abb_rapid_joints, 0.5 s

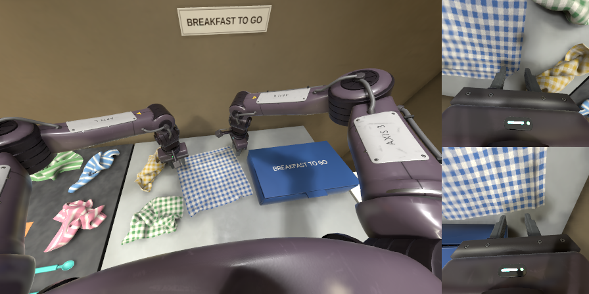R joints 97 23 -122 79 -61 9 50, 556 -146 77, 5 0 -100, 99 13 5, 40. L joints 89 28 -107 88 -72 -5 -18, 513 137 77, 5 4 -100, -22 98 3, 40. Torso joints 763. Base. Head -8 52. Camera 132 -10 667, 61 -9 -79, -14 -99 0
T_ROB_R: MoveAbsJ [96.9,23.0,-121.9,79.2,-60.8,8.8,49.8], vmax, fine, tool0;
T_ROB_R: g_MoveTo 40.0;
T_ROB_L: MoveAbsJ [88.8,28.3,-107.5,87.7,-72.4,-4.5,-18.0], vmax, fine, tool0;
T_ROB_L: g_MoveTo 40.0;
Set_torso [762.9];
Set_base [0.0,0.0,0.0];
Set_head [-8.0,51.9];

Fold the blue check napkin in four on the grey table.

T_ROB_R: MoveAbsJ [97.7,24.3,-123.5,83.8,-60.8,8.8,52.3], vmax, fine, tool0;
T_ROB_L: MoveAbsJ [87.1,30.2,-106.4,91.2,-73.1,-4.2,20.5], vmax, fine, tool0;
Set_torso [769.3];
Set_base [-0.1,0.0,0.0];
